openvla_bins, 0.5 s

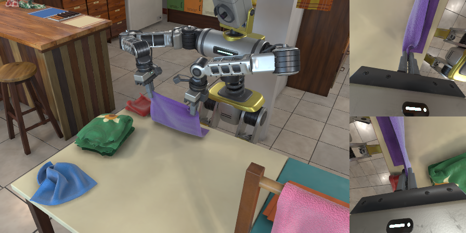R -101 -96 1304, 15 82 55, -53 54 -65, 3. L 77 -22 1217, -7 73 68, 53 -55 65, 4. Base. Camera 1659, 1 -83 -56

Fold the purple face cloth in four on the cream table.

113 163 124 124 127 130 1 114 162 125 124 127 130 0 128 128 128
